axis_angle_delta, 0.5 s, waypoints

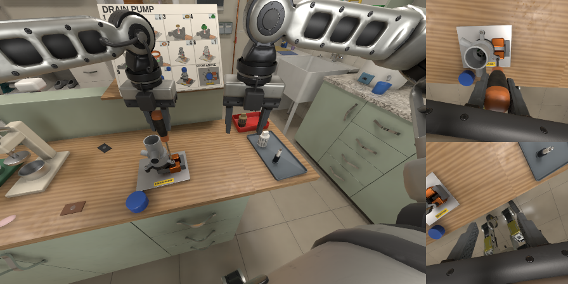R 353 -196 252, 0 0 -100, -41 -91 0, 66. L 467 0 229, 2 1 -100, -32 -95 -2, 29. Base. Head -20 44. Camera 117 -28 474, 68 -25 -69, -34 -94 0

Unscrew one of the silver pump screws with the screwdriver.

right position: 0.0 0.0 0.0
left position: -0.2 0.0 -0.2; rotation: 0.00 0.00 1.00 68.1; gripper: 0.0
base: 0.0 0.0 0.0
head: 0.1 0.0
